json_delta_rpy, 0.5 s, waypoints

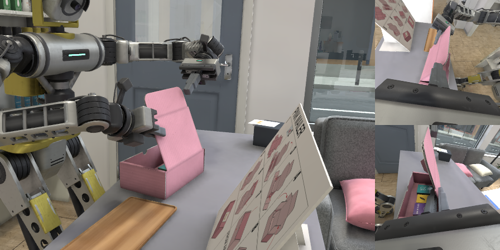R 475 -138 156, 20 91 -37, 91 -3 41, 6. L 469 46 238, 0 -85 -53, -100 2 -4, 0. Base. Camera 879 -879 392, -39 89 -25, 91 41 3

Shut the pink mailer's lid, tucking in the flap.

{"right": {"position": {"x": -25.5, "y": 0.7, "z": -17.9}, "rotation": {"roll": -0.4, "pitch": -18.4, "yaw": 0.2}, "grip": 0.04}, "left": {"position": {"x": -38.6, "y": -65.5, "z": -12.4}, "rotation": {"roll": 18.3, "pitch": -8.6, "yaw": 1.3}}, "base": {"forward": -0.2, "left": 0.0, "turn_left": 0.0}}
